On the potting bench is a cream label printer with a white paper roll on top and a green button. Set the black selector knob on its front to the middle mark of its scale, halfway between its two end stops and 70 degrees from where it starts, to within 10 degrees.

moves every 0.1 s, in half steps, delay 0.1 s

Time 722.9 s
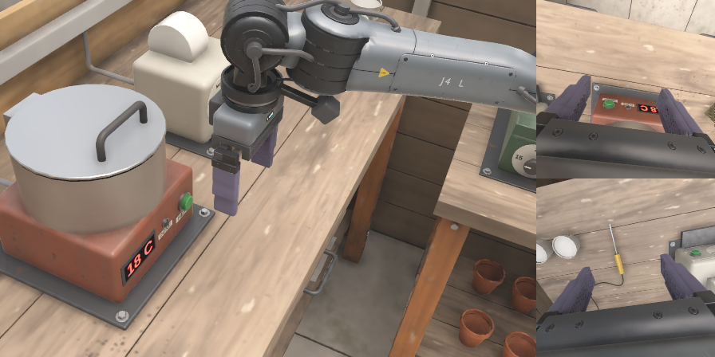C541 R542601527500600500458500409094e605504554 L502629394500600500457500410094e592584393

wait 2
L494504501498498505500
L486510503496496514500
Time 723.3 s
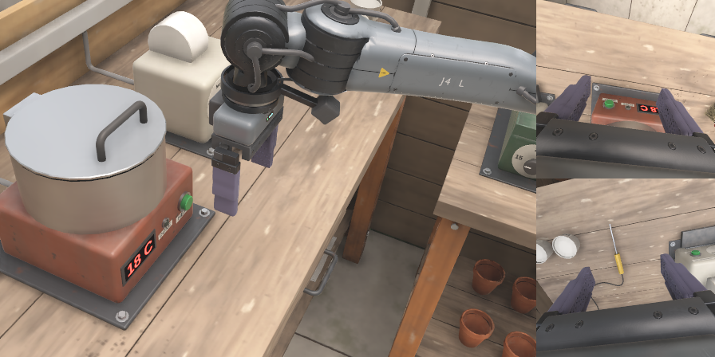C541 R542601527500600500458500409094e605504554 L502629394499600500457499410094e593584393

L480514506495494521500
L475518513496492527500
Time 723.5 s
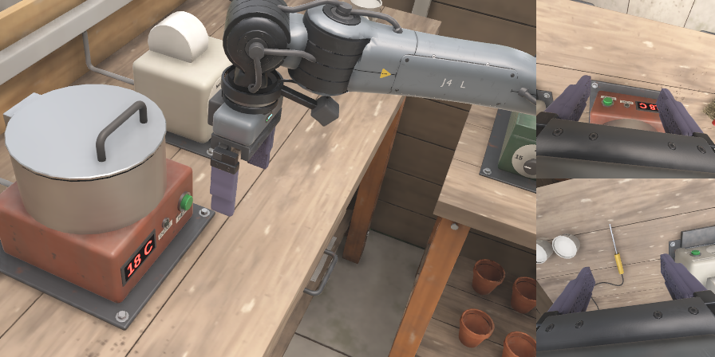C541 R542601527500600500458500409094e605504554 L500630395493600498459495409094e595584391

L469518523500492534500e530510484
L470518537505492538500e535510481
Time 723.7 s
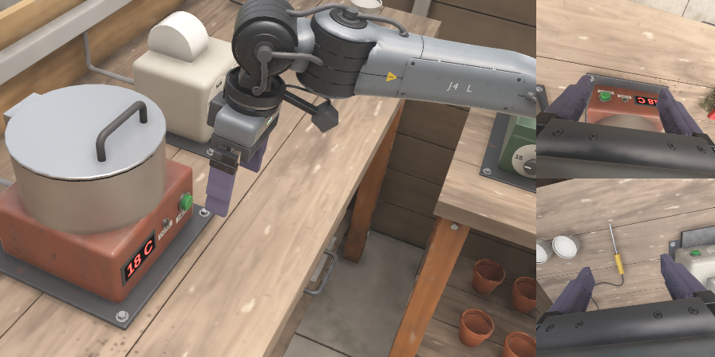C541 R542601527500600500458500409094e605504554 L497632397482598496463490408094e598585390

L475514552513492541500e541510478
L484512572523494542500e547508477
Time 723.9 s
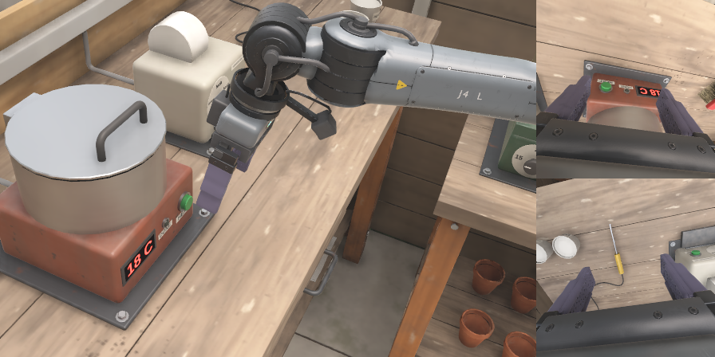C541 R542601527500600500458500409094e605504554 L494634401468595498468487406094e602586387

L494508587532498539500e549508476
L511504601539500536500e549506476
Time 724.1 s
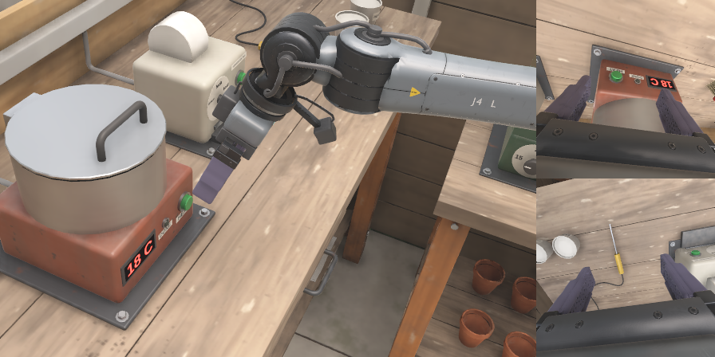C541 R542601527500600500458500409094e605504554 L493635410453588506471491405094e607587384

L526498608547502529500e550504475
L543494611550506521500e546502475
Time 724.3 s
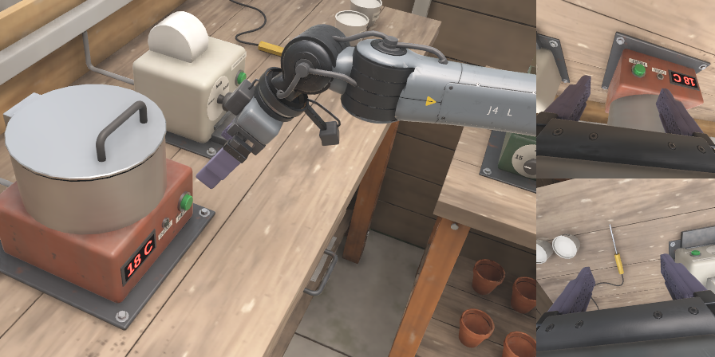C541 R542601527500600500458500409094e605504554 L493635418445582516472499404094e610587383

L554490605550508514500e542502477
L562488594548508506500e539500479
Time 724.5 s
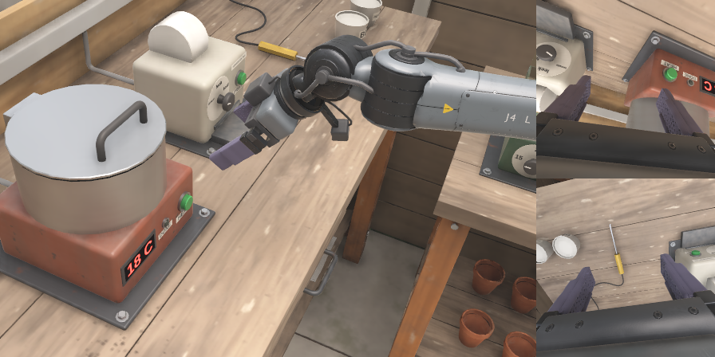C541 R543601527500600500458500409094e605504554 L498635430439573531469515406094e614588381

L561488581544508501500e531498481
L555488564536508499500e524498485
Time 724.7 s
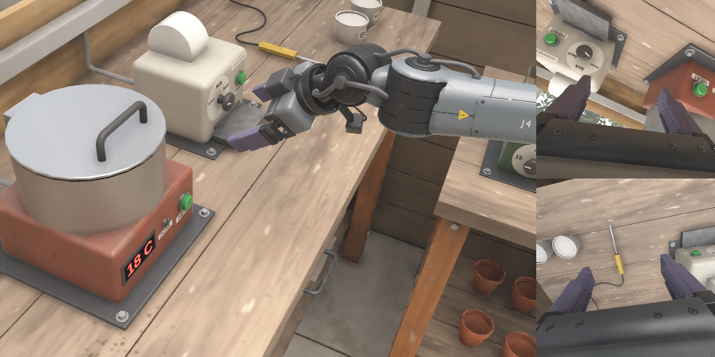C541 R543601527500600500458500409094e605504554 L506633443439562549466534413094e620588377

L539490543524508498500e517498489
L522494524515504499500e508498494
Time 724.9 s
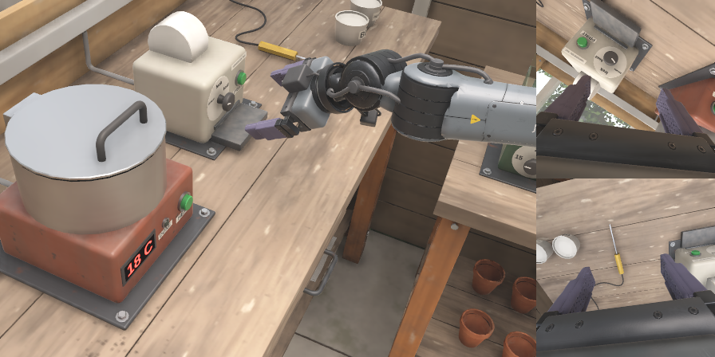C541 R543601527500600500458500409094e605504554 L512632449441556558463545418094e622587376

L509498509e503498496
Le502500499
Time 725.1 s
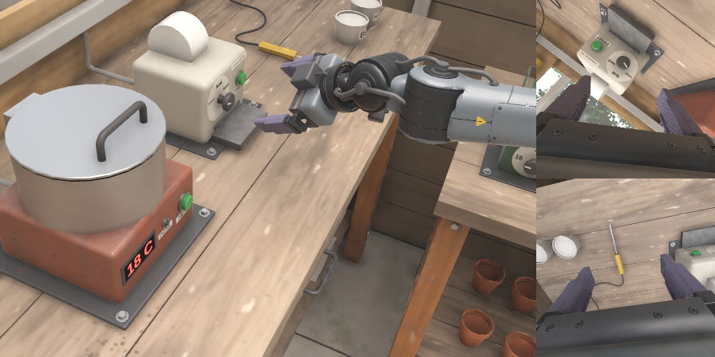C541 R542601527500600500458500409094e605504554 L514631451441554560463549421094e623587376

hold
hold
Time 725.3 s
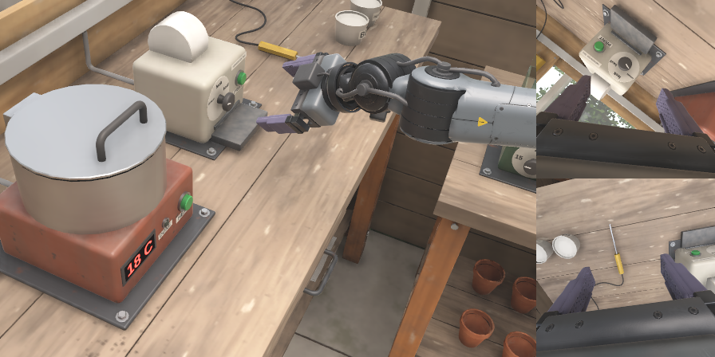C541 R543601527500600500458500409094e605504554 L514631451441554561463549421094e623587376

L476520524500502500460
L453540548500502500460
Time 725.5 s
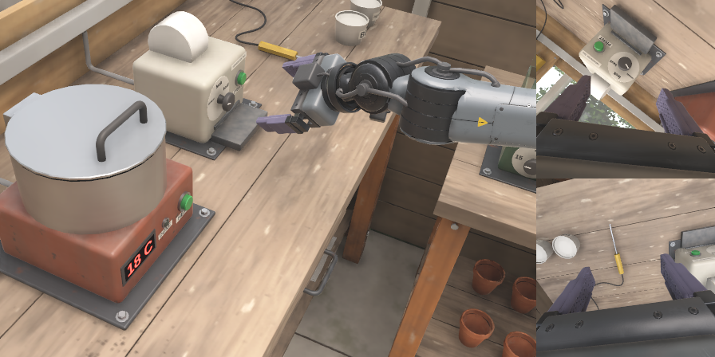C541 R543601527500600500458500409094e605504554 L512634453442554561463549421094e621588378

L443546560500500500460
L450546554
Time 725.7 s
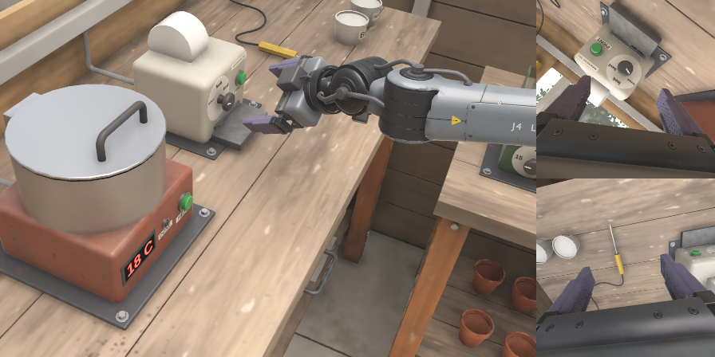C541 R542601527500600500458500409094e605504554 L507637458442554561462549421094e617588380

L458542545
L462534539500500500462
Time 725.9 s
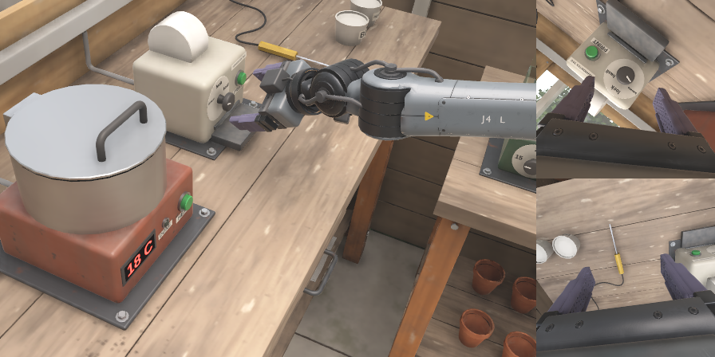C541 R542601527500600500458500409094e605504554 L501643465442554561462549421070e607587389

L470530532
L474524528
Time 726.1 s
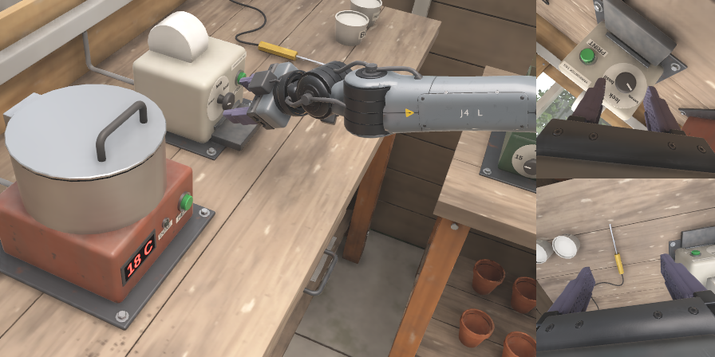C541 R542601527500600500458500409094e605504554 L497647469442553561462549421046e602586393

L482518521
L489510513
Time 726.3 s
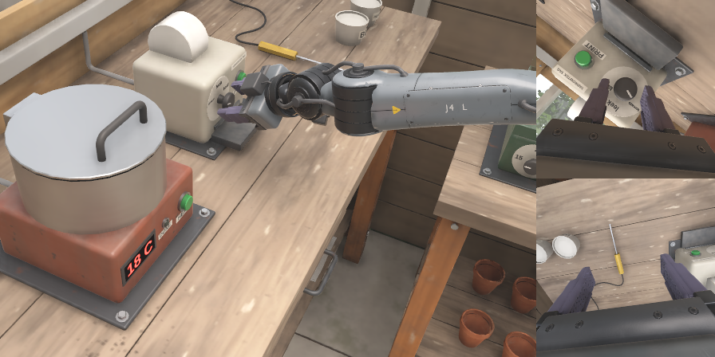C541 R542601527500600500458500409094e605504554 L495649471442553561462549421046e599585396

L496506505
hold
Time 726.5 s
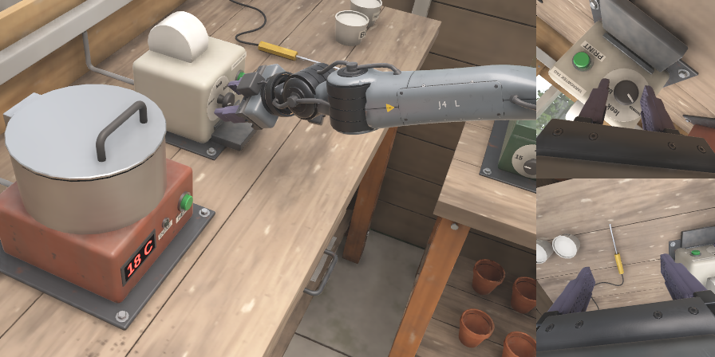C541 R543601527500600500458500409094e605504554 L494649472442554561462549421046e598585397

hold
L500500500498500501474
hold
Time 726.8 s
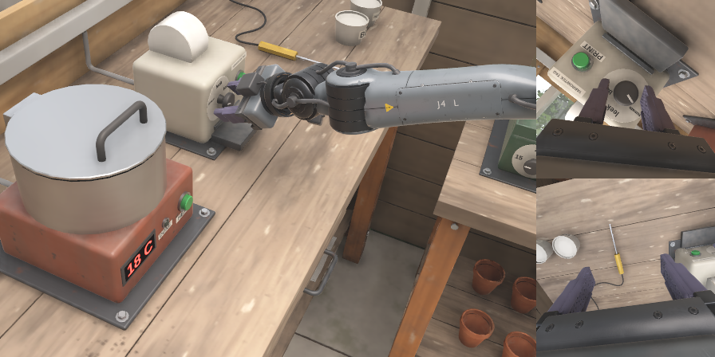C541 R543601527500600500458500409094e605504554 L494649472442554561462549421046e598585397

L500500500500500500500
hold
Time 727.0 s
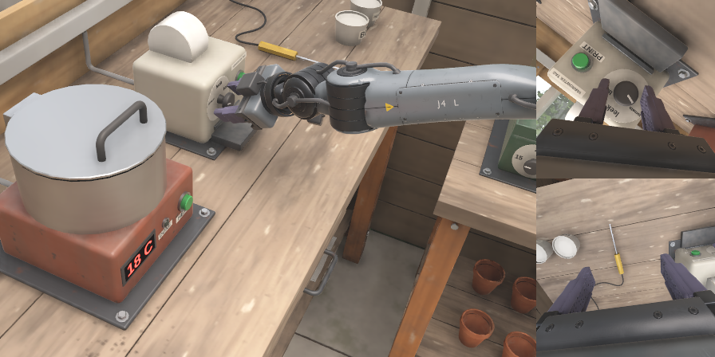C541 R543601527500600500458500409094e605504554 L494649472442554561462548421044e598585397

hold
hold
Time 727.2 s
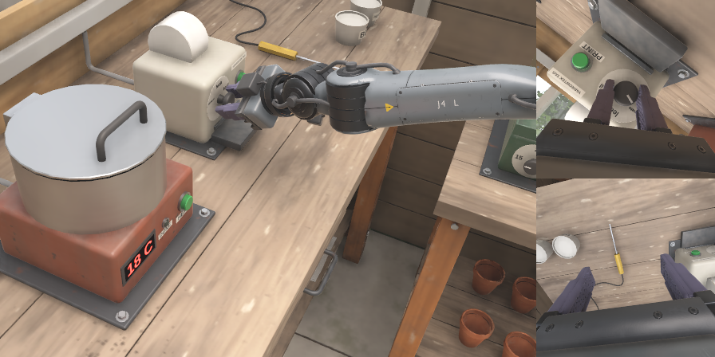C541 R543601527500600500458500409094e605504554 L494650472442554561462548421034e597585397

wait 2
L500500500489500506500
L499500498476500510500
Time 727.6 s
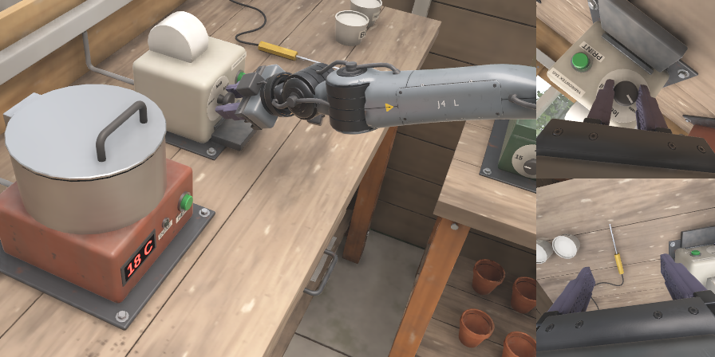C541 R543601527500600500458500409094e605504554 L494650472441554560462547420034e597585397

L499500498471500513500
L499500498469500514500
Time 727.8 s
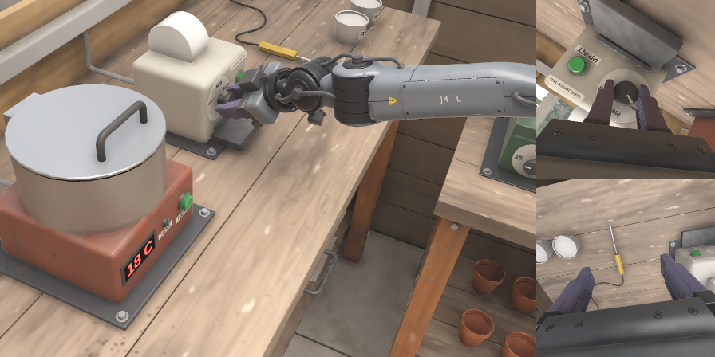C541 R543601527500600500458500409094e605504554 L494650472438558553460534415034e599586397

L499500498467500515500
L499500498466500516500
